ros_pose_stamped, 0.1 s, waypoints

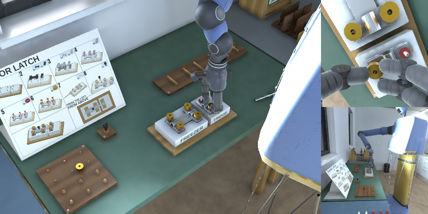R 427 -227 77, 0 0 -100, 63 -78 0, 12, tips 0 -19 158, 15 15 160, -15 15 160. Base. Camera 48 766 1111, 36 -61 -71, -86 -52 1
pose: {position: {x: 0.4270, y: -0.2269, z: 0.0773}, orientation: {x: -0.942, y: -0.335, z: -0.001, w: 0.002}}
gripper: {position: 0.0117}
thumb: {thumb_x: 0.0000, thumb_y: -0.0188, thumb_z: 0.1585}
index: {index_x: 0.0152, index_y: 0.0154, index_z: 0.1601}
middle: {middle_x: -0.0152, middle_y: 0.0153, middle_z: 0.1598}
base: {forward: 0.0000, left: 0.0000, turn_left: 0.000}

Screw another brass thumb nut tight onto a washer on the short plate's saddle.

pose: {position: {x: 0.4267, y: -0.2269, z: 0.0766}, orientation: {x: -0.999, y: 0.052, z: -0.001, w: 0.003}}
gripper: {position: 0.0000}
thumb: {thumb_x: 0.0000, thumb_y: -0.0137, thumb_z: 0.1556}
index: {index_x: 0.0152, index_y: 0.0103, index_z: 0.1581}
middle: {middle_x: -0.0152, middle_y: 0.0106, middle_z: 0.1580}
base: {forward: -0.0002, left: 0.0002, turn_left: 0.000}
